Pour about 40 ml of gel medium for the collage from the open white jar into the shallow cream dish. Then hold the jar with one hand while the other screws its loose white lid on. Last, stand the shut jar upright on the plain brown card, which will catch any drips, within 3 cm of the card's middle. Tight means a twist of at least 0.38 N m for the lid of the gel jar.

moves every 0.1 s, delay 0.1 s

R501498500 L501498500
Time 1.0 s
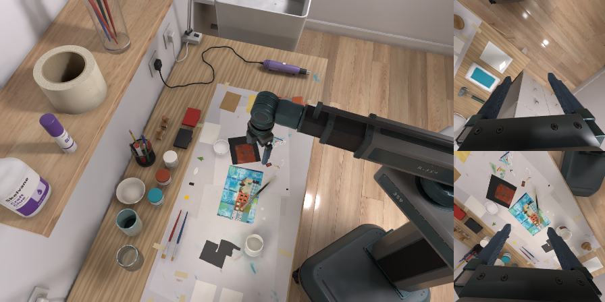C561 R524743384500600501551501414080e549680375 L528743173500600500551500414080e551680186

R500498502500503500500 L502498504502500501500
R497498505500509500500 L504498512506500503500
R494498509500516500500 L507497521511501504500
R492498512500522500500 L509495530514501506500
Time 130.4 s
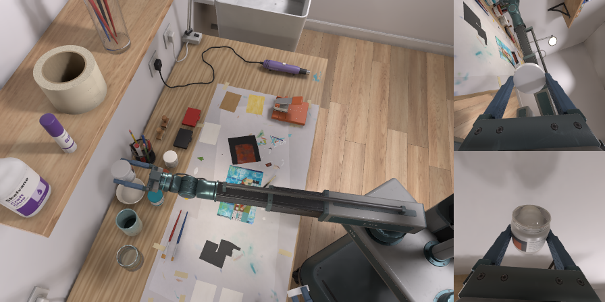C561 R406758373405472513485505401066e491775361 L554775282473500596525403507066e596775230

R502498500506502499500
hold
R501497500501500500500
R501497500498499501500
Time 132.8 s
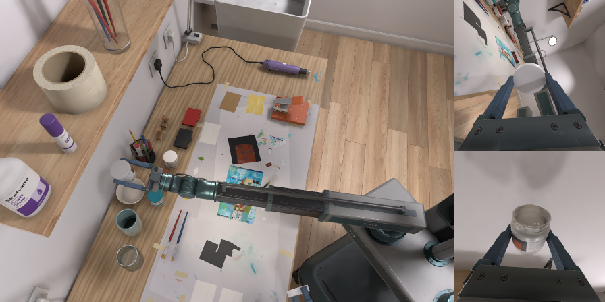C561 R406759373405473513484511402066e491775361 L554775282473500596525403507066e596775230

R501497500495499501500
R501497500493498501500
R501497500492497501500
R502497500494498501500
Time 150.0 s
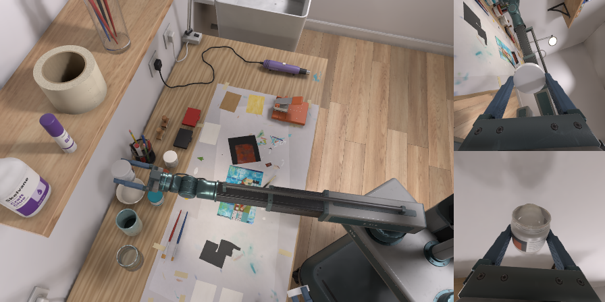C561 R406758373405472513487499401066e491775361 L554775282473500596525403507066e596775230

R502497500508502499500
R501497499507502499500
R501497500506502499500
hold
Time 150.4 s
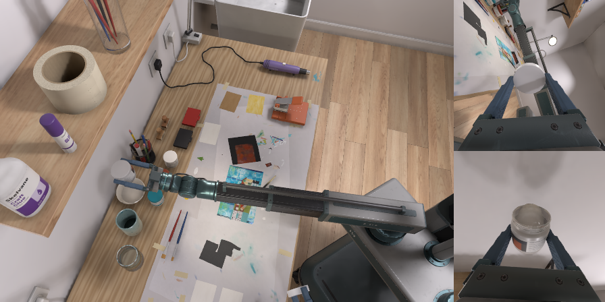C561 R406758373405473513484509402066e491775361 L554775282473500596525403507066e596775230

hold
R502497500498499500500
R502497500496499501500
R501497500494498501500
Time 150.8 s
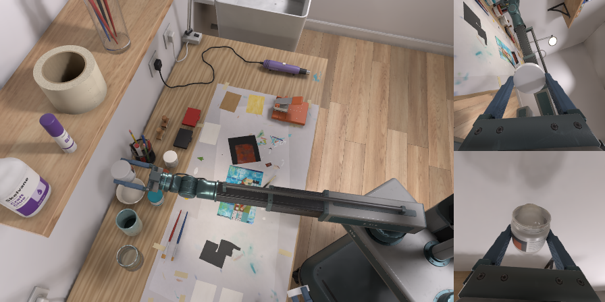C561 R406758373405472513485507401066e492775361 L554775282473500596525403507066e596775230

R501497499492498501500
R501498500492498501500
R501497499492498501500
R501497500493498501500
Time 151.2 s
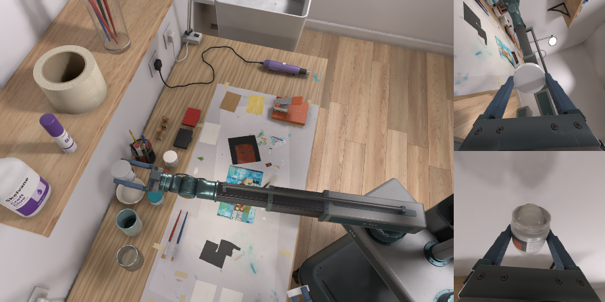C561 R406758373405473513488496401066e491775361 L554775282473500596525403507066e596775230

R502497500495498501500
R502497500497499500500
hold
R501498499502501500500
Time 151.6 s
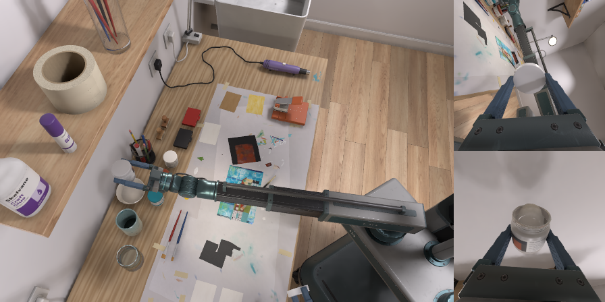C561 R406758373405472513489491401066e492775361 L554775282473500596525403507066e596775230

R501497499504501500500
R501497500506501499500
R501497500508502499500
R501498500509503499500
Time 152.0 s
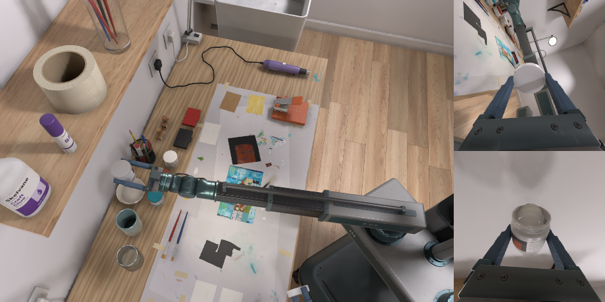C561 R406758373405472512487499401066e491775362 L554775282473500596525403507066e596775230

R501497499508502499500
R502497500506502499500
R502497500505502499500
hold
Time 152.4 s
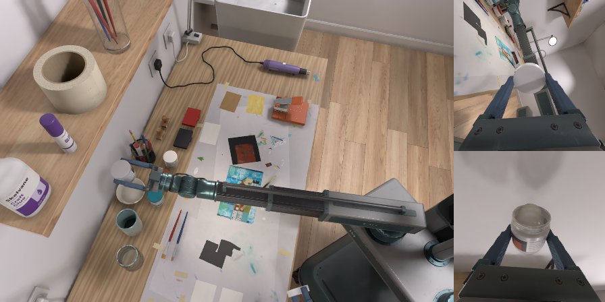C561 R406758373405472513484509402066e492775361 L554775282473500596525403507066e596775230

R501497500501500500500
R501497500498499500500
R501497500496499501500
R501498499494498501500
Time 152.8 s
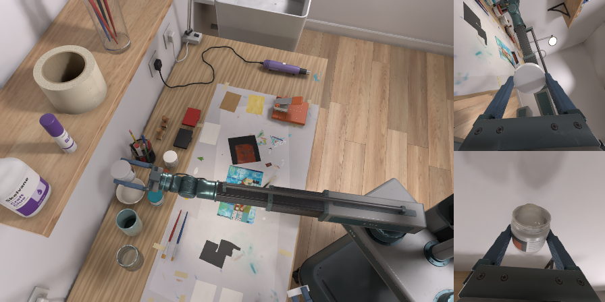C561 R406758373405472513485507401066e491775361 L554775282473500596525403507066e596775230

R501498499493498501500
hold
R502497500
hold
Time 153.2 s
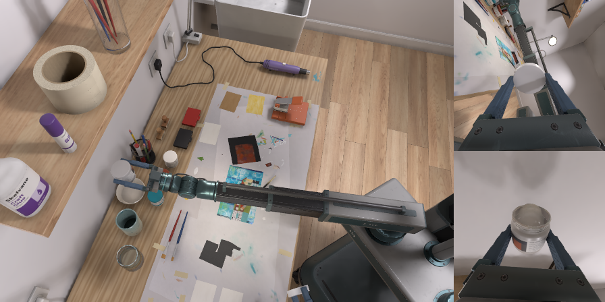C561 R406759373405473513486501401066e491775361 L554775282473500596525403507066e596775230

hold
R501497500494498501500
R501497500488496502500
R501497500487496502500
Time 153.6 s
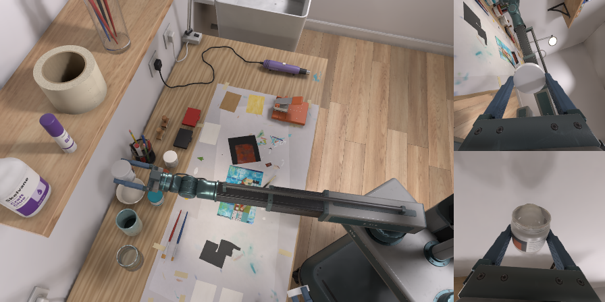C561 R406758373405472512489492401066e491775362 L554775282473500596525403507066e596775230

R501498499490497501500
hold
hold
R502497500503501500500
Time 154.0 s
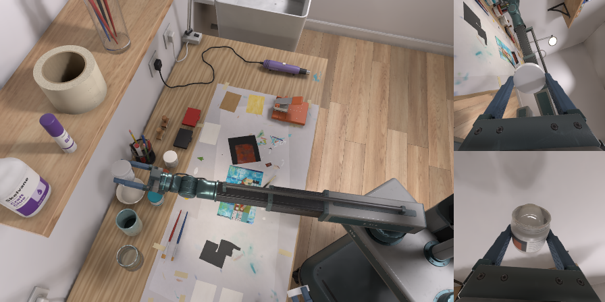C561 R406759373405473512492483402066e491775361 L554775282473500596525403507066e596775230

R502497500507502499500
R501497500511503499500
R501497500514504498500
R501497500515505498500
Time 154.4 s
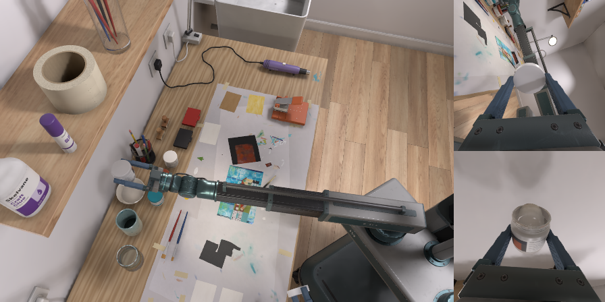C561 R406758373405472512488498401066e491775362 L554775282473500596525403507066e596775230

R501497500515504498500
R501497499513503498500
R502497500510503499500
hold
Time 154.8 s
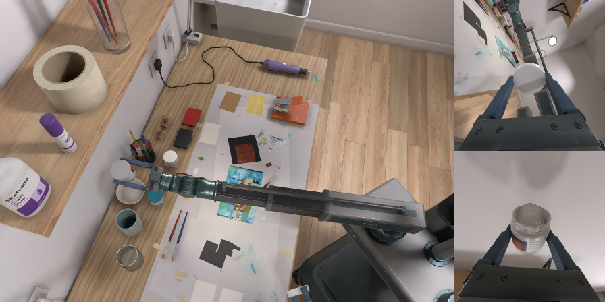C561 R406758373405472512483516403066e491775362 L554775282473500596525403507066e596775230

hold
R501498499497499500500
R501498499493498501500
R501497500489497502500
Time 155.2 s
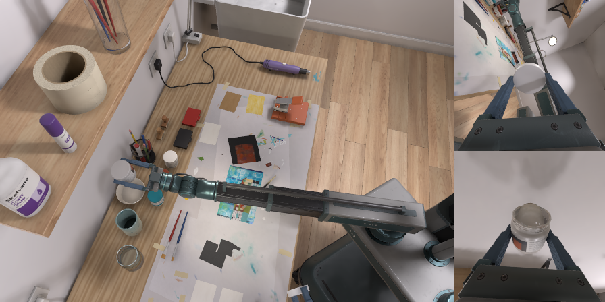C561 R406759373405473513483513402066e492775361 L554775282473500596525403507066e596775230

R501497500486496502500
R501497500485496502500
R501497500485496502500
R501497500487496502500
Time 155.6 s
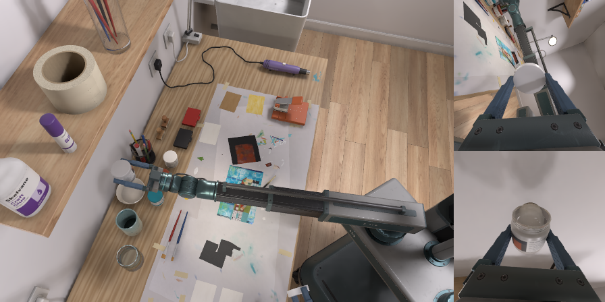C561 R406758373405472513489492401066e491775361 L554775282473500596525403507066e596775230

R502497500490497501500
hold
hold
R501497499503501500500
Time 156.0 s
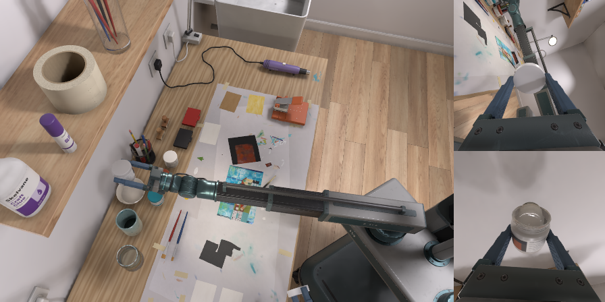C561 R406758373405472513492483402066e492775361 L554775282473500596525403507066e596775230

R501497499507502499500
R501498499512503498500
R501498500514504498500
R501497500515504498500
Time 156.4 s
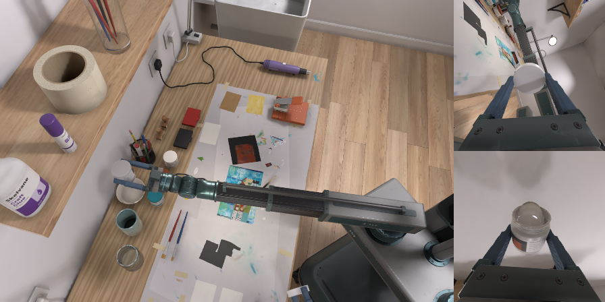C561 R406759373405473513487498401066e491775361 L554775282473500596525403507066e596775230

R501497500514504498500
R502497500512504498500
R502497500510503499500
hold
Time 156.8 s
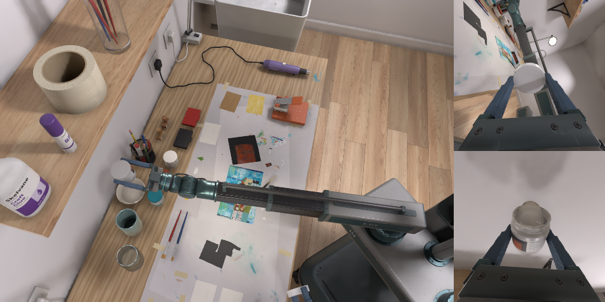C561 R406758373405472513482516403066e492775361 L554775282473500596525403507066e596775230

hold
R501498500497499500500
R501498499493498501500
R501497499489497502500
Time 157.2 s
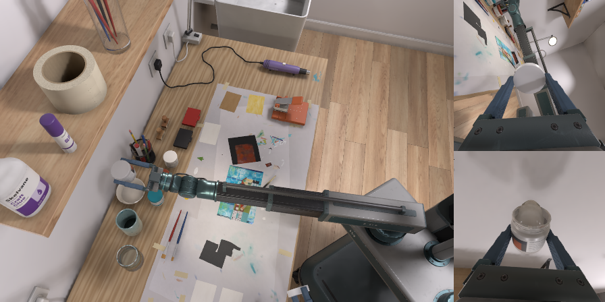C561 R406759373405473513483513402066e492775361 L554775282473500596525403507066e596775230

R501497499486496502500
R501497500485496502500
R501497500486496502500
R502497500488496502500
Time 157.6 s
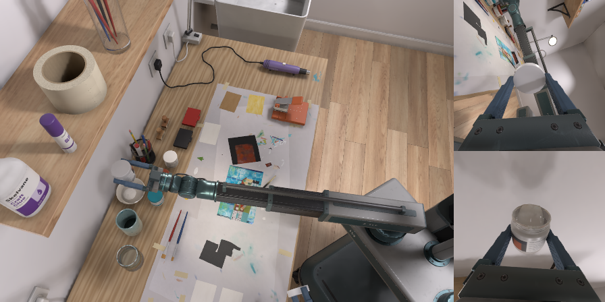C561 R406758373405472513489492401066e491775361 L554775282473500596525403507066e596775230

R502497500490497501500
R501498500494498501500
hold
R501497500504501500500
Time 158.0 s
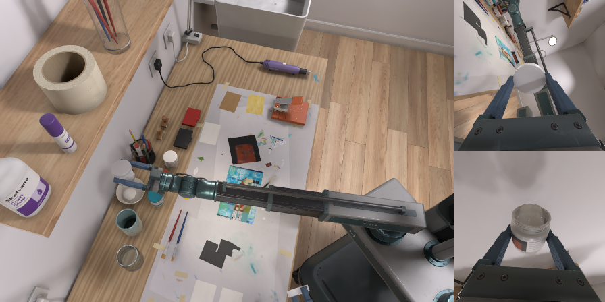C561 R406759373405473512492483402066e491775362 L554775282473500596525403507066e596775230

R502497500508503499500
R502497500512504499500
R501498499514504498500
R501498499514504498500
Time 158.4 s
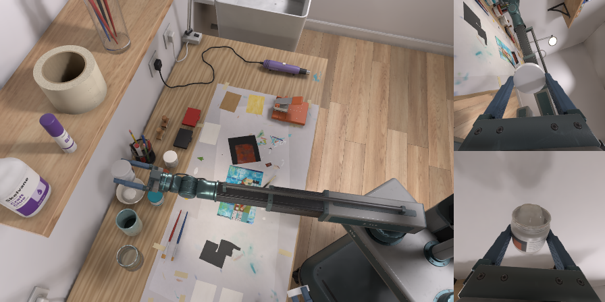C561 R406758373405472513487498401066e491775361 L554775282473500596525403507066e596775230

R501497500514504498500
R502497500513503499500
R501497500510503499500
R501498500506502499500
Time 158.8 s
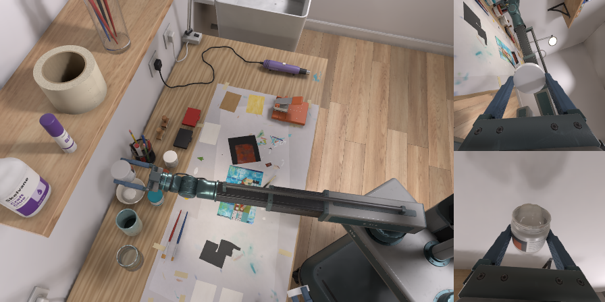C561 R406758373405472513482516403066e491775361 L554775282473500596525403507066e596775230

R501498499501500500500
R502497500496499501500
R502497500492498501500
R501497499489497502500
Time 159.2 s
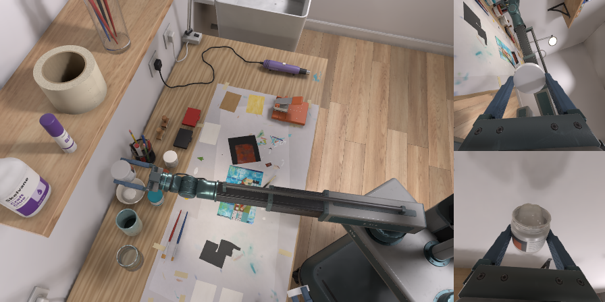C561 R406758373405472513483512402066e492775361 L554775282473500596525403507065e596775230

R501497499488496502500
R501497500492497501500
hold
R501498500499500500500
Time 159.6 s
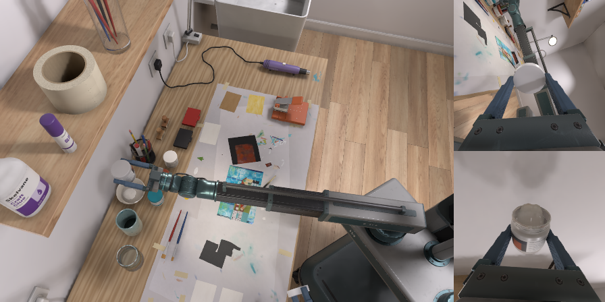C561 R406758373405472512487501401066e491775362 L554775282473500596525403507065e596775230

hold
hold
hold
hold
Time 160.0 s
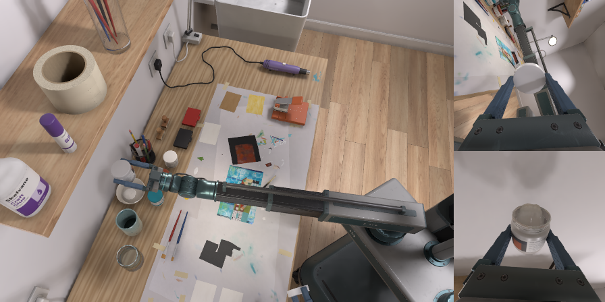C561 R406759373405473513487500401066e491775361 L554775282473500596525403507065e596775230

hold
R502497500494498501500
R502497500489497502500
R501497500488497502500
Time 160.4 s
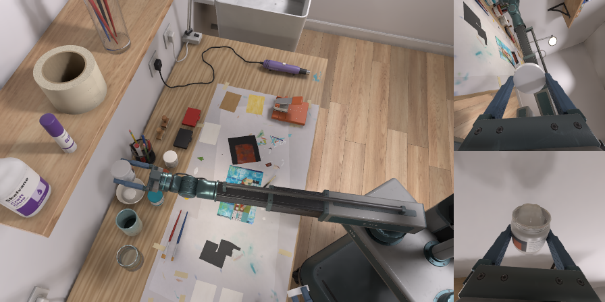C561 R406758373405472513489492401066e492775362 L554775282473500596525403507065e596775230

R501497499490497501500
R501497499494498501500
hold
R501498500504501500500
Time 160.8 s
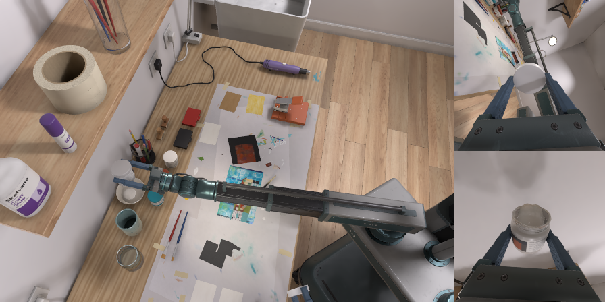C561 R406758373405472513492483402066e491775361 L554775282473500596525403507065e596775230

R502498500508502499500
R502498500511503498500
R501497500514504498500
R501497500515505498500
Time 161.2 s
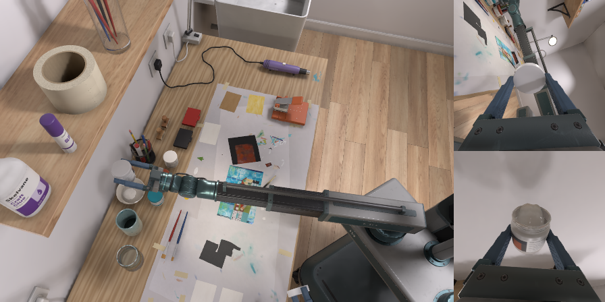C561 R406759373405473512488498401066e492775362 L554775282473500596525403507065e596775230

R501497499514504498500
R501497499512503498500
R501497500510503499500
R502497500506502499500
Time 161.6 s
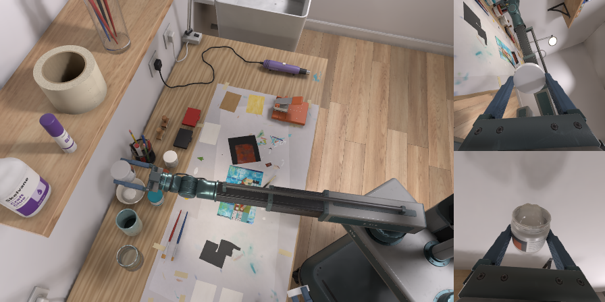C561 R406758373405472513483516403066e491775361 L554775282473500596525403507065e596775230

hold
R501497500496499501500
R501497500492498501500
R501498500489497502500
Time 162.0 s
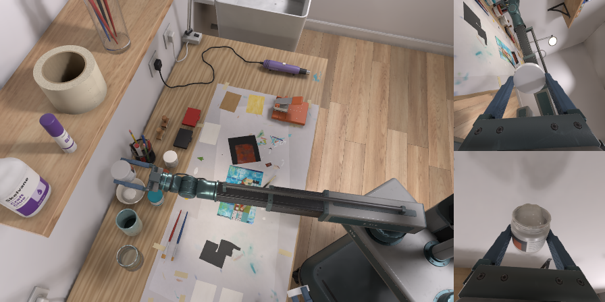C561 R406758373405472513483512402066e491775361 L554775282473500596525403507065e596775230

R502498499487496502500
R501497499485495502500
R501497500485496502500
R501497500487497502500
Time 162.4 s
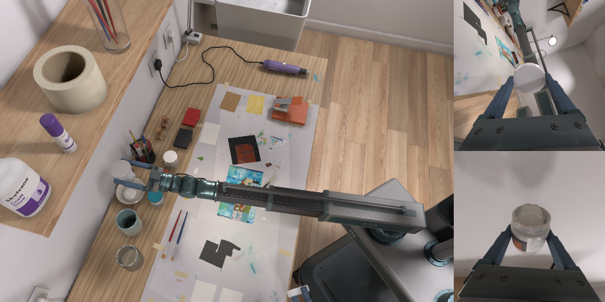C561 R406758373405472513489492401066e491775361 L554775282473500596525403507065e596775230

R501497499490497501500
R502497500495498501500
hold
R501497500504501500500
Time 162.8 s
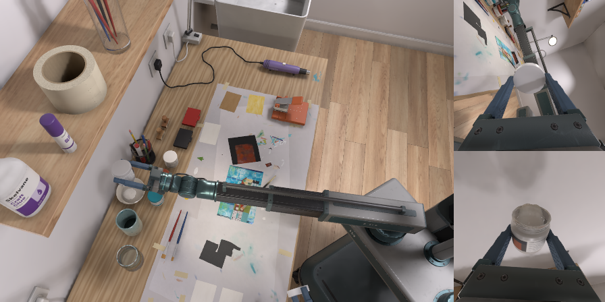C561 R406758373405472513492483402066e492775362 L554775282473500596525403507065e596775230

R501498499508502499500
R501498499511503498500
R502498500513504498500
R501497500515504498500
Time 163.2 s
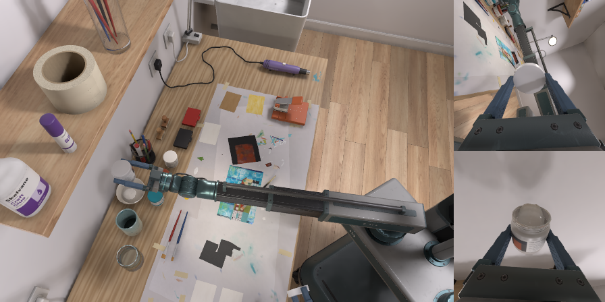C561 R406759373405473513488497401066e492775361 L554775282473500596525403507065e596775230

R501497500515504498500
R501497500513504499500
R501497500509503499500
R501497499505502499500
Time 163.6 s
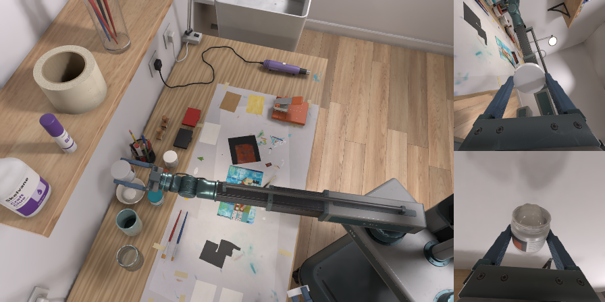C561 R406758373405472513483516403066e491775361 L554775282473500596525403507065e596775230

hold
R502497499497499501500
R502497500492497501500
R502498500488496502500
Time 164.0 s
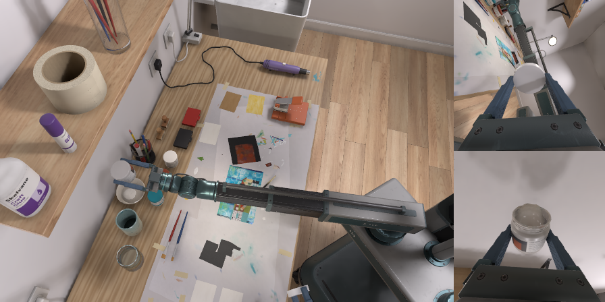C561 R406758373405472513483512402066e492775361 L554775282473500596525403507065e596775230

R501498500487496502500
R501497500486496502500
R501497500486496502500
R501497500487497502500
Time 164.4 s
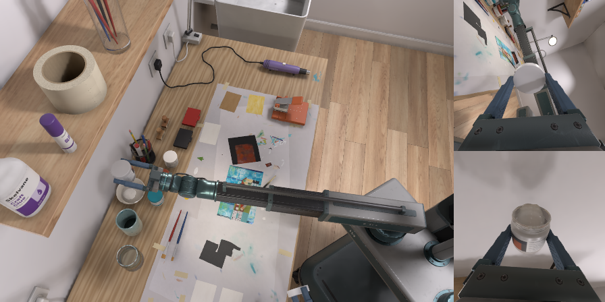C561 R406758373405472512489492401066e491775362 L554775282473500596525403507065e596775230

R501497500490497501500
R501497499494498501500
R502498500499500500500
R502498499504501500500
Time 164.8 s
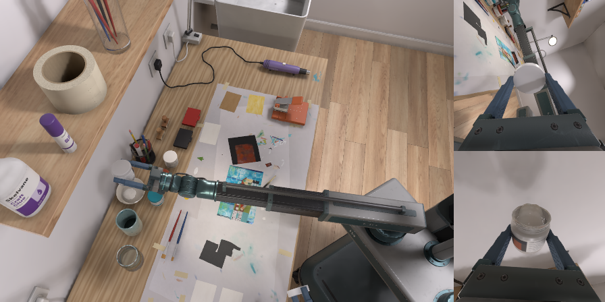C561 R406758373405472513492483402066e491775361 L554775282473500596525403507065e596775230

R501497499508502499500
R501497500511503499500
R501497500513504498500
R502498500515504498500
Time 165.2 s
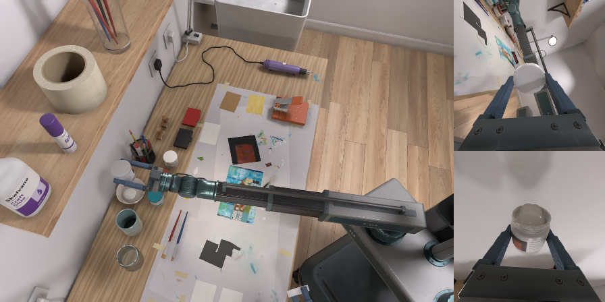C561 R406758373405472513488498401066e491775361 L554775282473500596525403507065e596775230

R501498500515504498500
R501497500513504498500
R501497500509503499500
R502497499505502500500
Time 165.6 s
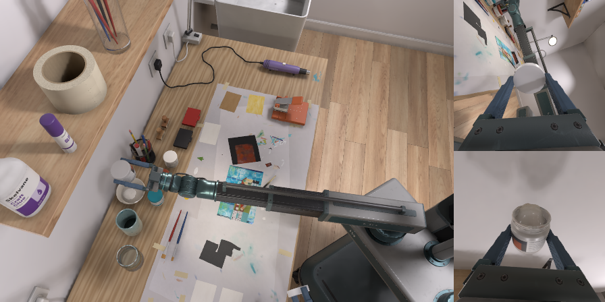C561 R406759373405473513483516403066e491775361 L554775282473500596525403507065e596775230

hold
R501497499497499501500
R501498500492497501500
R501498500488496502500
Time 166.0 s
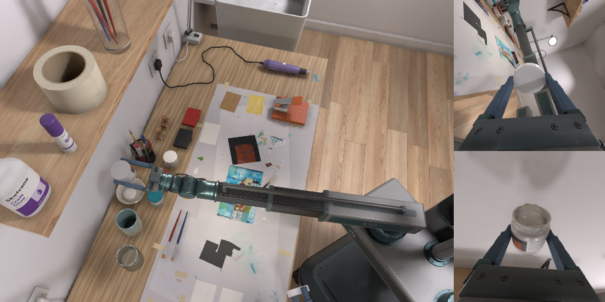C561 R406758373405472513483512402066e491775361 L554775282473500596525403507065e596775230

R501497500488497502500
R501497500492498501500
hold
hold
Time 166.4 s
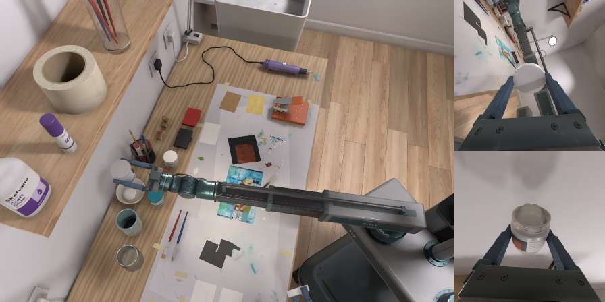C561 R406758373405472513487500401066e491775361 L554775282473500596525403507065e596775230

R502497499500500500500
hold
hold
hold
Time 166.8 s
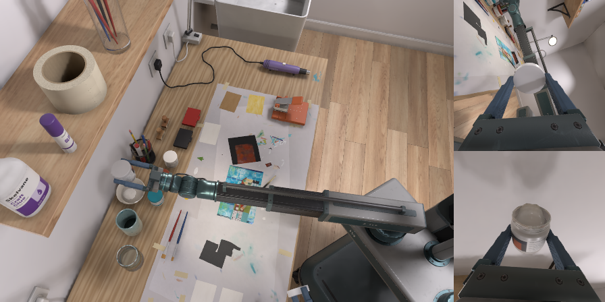C561 R406758373405472513487500401066e492775361 L554775282473500596525403507065e596775230

hold
R501498500494498501500
R501498500488497502500
R501497500487497502500
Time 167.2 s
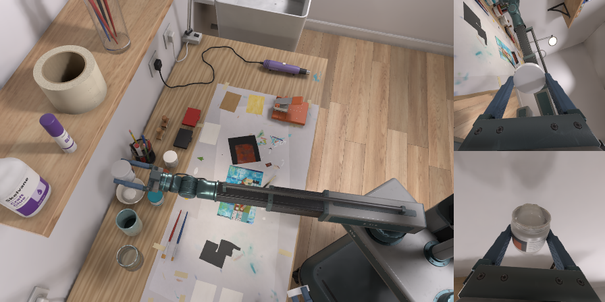C561 R406759373405473513489492401066e492775361 L554775282473500596525403507065e596775230

R501497499490497502500
R501497500495498501500
hold
R502498500503501500500
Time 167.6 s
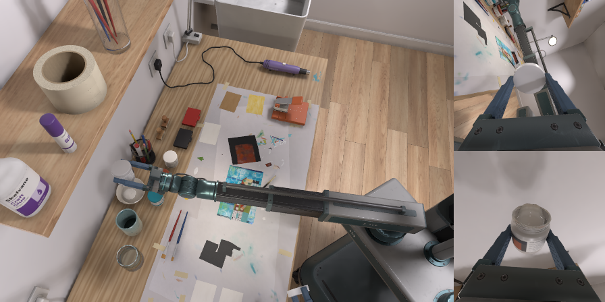C561 R406758373405472513492483402066e491775361 L554775282473500596525403507065e596775230

R502498499508502499500
R501498499512503498500
R501497500514504498500
R501497500514504498500
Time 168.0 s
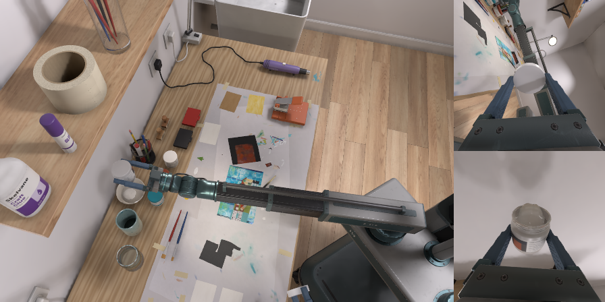C561 R406759373405473513488498401066e491775361 L554775282473500596525403507065e596775230

R501497500514504498500
R501497500513504498500
R502497500510503499500
hold
